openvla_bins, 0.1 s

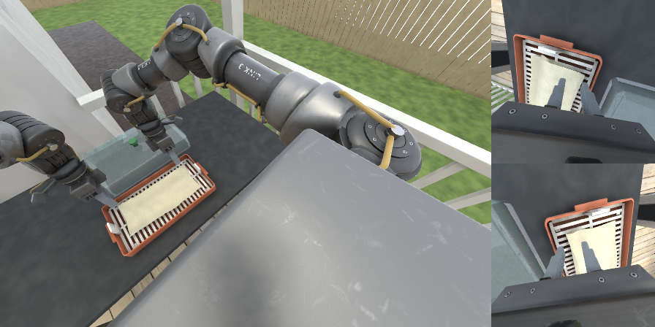R -277 -17 638, 19 69 70, 67 42 -61, 33. L -451 123 549, 20 69 70, -65 -43 62, 30. Base. Camera 614, 0 -54 -84

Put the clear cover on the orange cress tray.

122 123 125 128 115 119 84 124 130 119 130 127 129 74 128 128 128
